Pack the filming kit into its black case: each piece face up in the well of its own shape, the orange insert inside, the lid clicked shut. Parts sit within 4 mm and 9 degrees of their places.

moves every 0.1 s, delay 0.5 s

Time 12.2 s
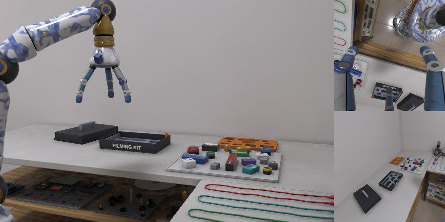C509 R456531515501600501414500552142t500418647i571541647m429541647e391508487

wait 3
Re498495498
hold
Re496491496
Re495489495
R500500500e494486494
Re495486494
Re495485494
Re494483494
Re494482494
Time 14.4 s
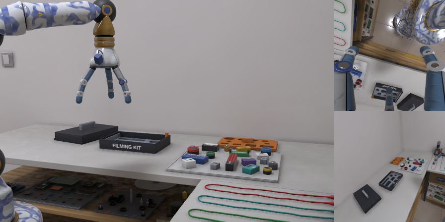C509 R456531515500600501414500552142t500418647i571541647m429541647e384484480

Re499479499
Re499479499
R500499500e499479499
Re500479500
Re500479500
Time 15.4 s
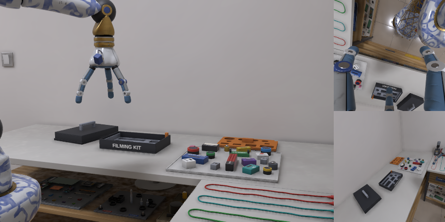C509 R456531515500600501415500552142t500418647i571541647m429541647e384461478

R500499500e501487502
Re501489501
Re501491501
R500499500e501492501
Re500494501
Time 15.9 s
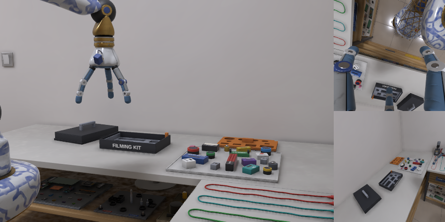C509 R456531515500600501415500552142t500418647i571541647m429541647e385451480

hold
hold
R500499500
hold
hold
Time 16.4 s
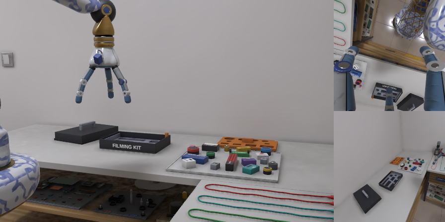C509 R456531515500600501415500552142t500418647i571541647m429541647e385446481

hold
B504496502
B511490505
B518484509
B524477513
B531471516
B537466518
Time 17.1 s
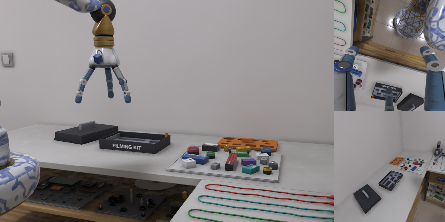C509 R456531515500600501415500552142t500418647i571541647m429541647e385446481

B541463520
B545460522
B548457524
B548456524
B547457523
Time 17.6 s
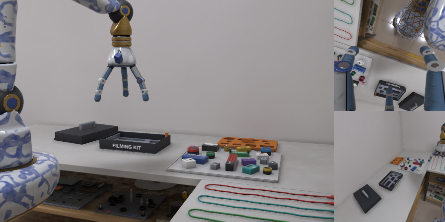C509 R473531526500600501412500548142t500418647i571541647m429541647e404446487

B545459522
B542462521
B539465519
B532470516
B526475513
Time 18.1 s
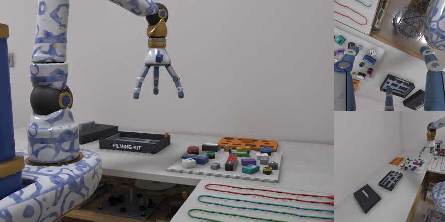C509 R500531545500600501408500540142t500418647i571541647m429541647e434446501

B519482510
B512489506
hold
hold
hold
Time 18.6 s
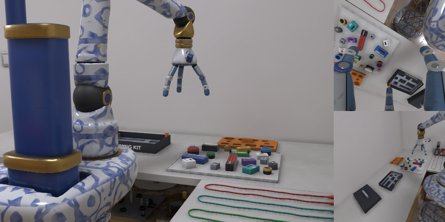C509 R519531561500600501406500534142t500418647i571541647m429541647e457446513

hold
hold
hold
R507500499500503500500
R517501497500507500500t500503500i498499500m502499500
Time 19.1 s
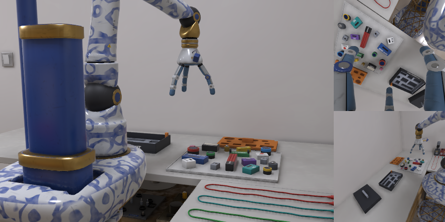C509 R522531564500600501405500532142t500418647i571541647m429541647e460446515

R531510495500512500500t500508500i493496500m507496500
R542519493500516500500t500512500i490494500m510494500
R547525492500518500500t500511500i490495500m509495500
R548529491500518500500t500508500i491495500m509495500
R547530491500518500500t500506500i491495500m509495500
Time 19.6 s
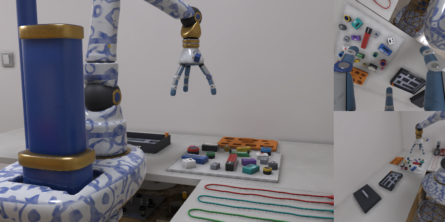C509 R525531563500600501407500537142t500419647i570541647m430541647e462446517

R548532491500519499500t500504500i491494500m509495500
R546532492500518499500t500505500i491494500m509495500
R545533492500517499500t500507500i491494500m509495500
R546534492501518499500t500508500i490495500m509494500
R544534492501517499500t500508500i490495500m510494500
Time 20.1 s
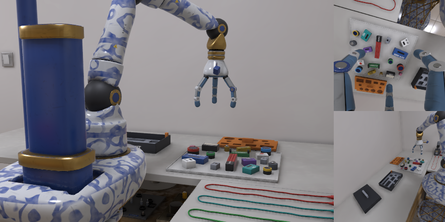C509 R547542559499600500421499562117t500433647i557533647m442533647e473451532

R543536492500517499500t500508500i490495500m510494500
R542537493500517498500t500508500i490494500m510494500
R541539493500516498500t500508500i489494500m511494500e535541505
R535538494501514499500t500509500i489493500m511494500e531541502
R524532496501510499500t500512500i490494500m510494500
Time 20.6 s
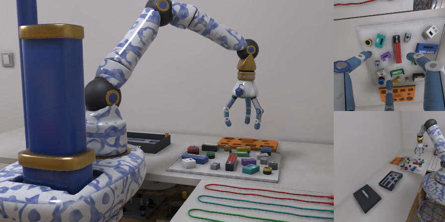C509 R572560555499600500446499584089t500443647i544525647m456526647e495465545

R513522497t500512500i495497500m505497500
R505510499500502499500t500513499i497498499m504498499
R501504500500501499500t500502499i497498499m503498499
Rt500504498i493496497m508496497
R500499501t500504500i499500500m501500500
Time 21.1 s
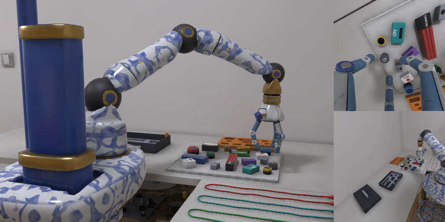C509 R592580552499600500471500596058t500455647i529517647m471517647e516487548

Rt500504501i501501501
Rt500503501
Ri499499500m501499500
Rt500502500i501500500m499500500
R500501500
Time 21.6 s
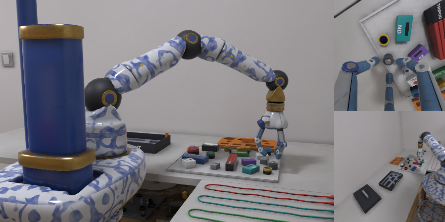C509 R594584552500600500473500596037t500468646i521512645m479512645e519492548

R501505500500498500500
R502511500500495500500
R502517500500494500500
R502520499501494500500
R502516499
R500510500
hold
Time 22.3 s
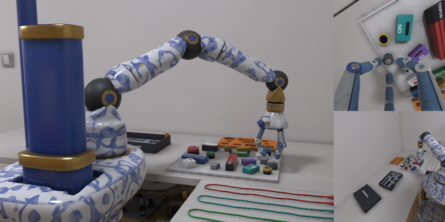C509 R595586552500600500471500596038t500472647i524513647m476514646e520493548

R500501500
hold
Rt500503500i497499500m502499500
Rt500505500i496498500m504498500
Rt500505500i496498500
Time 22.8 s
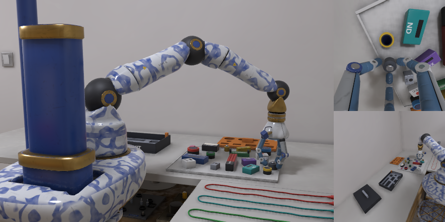C509 R595594552500600501465499594038t500472647i524513647m476514646e522497548

Rt500505500i496497500m504498500
Rt500503500i499500500m504498500
Rt500500499
Rt500503499i496498499m502499499
Rt500506498i492495497m505497498
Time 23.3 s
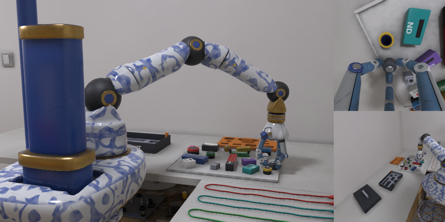C509 R596594552500600501465499594032t500476647i521512647m479512646e522497548

R499498500t500505498i493496497m504498498
R498492501i495496497m504497498
R495485505
R482481515499500499500t500504499i495496498
R468480524499501499500
R459483530499502500500t500505499m505498498e466471521
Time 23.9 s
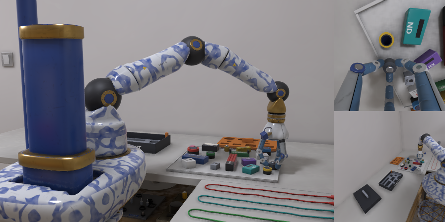C509 R595593552500600501465499594028t500479647i519512647m481511647e522496548

R457487532499502500500t500506498i494496497m506497497e465475521
R456490534499502500500i493495497e465478518
R455491534499502500500e465480516
R456492532499503500500e466483514
R456493534e466485513
